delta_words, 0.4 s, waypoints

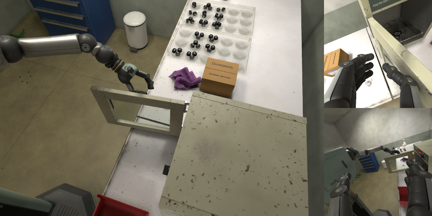R -367 481 -177, 2 7 100, 96 27 -4, 126, tips 0 -75 145, 23 74 147, 0 74 147, -23 74 147. L -83 770 561, 73 57 -37, -60 29 -74, 20, tips 0 19 144, 23 -18 147, 0 -18 146, -23 -18 147. Camera 1084, -2 86 52, 100 2 0

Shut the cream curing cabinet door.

R right 0 tipaway 0 L left 23 down 1 near 76 tipnear 5 ccw 1 open 1t500501500i500500500m500500500r500500500
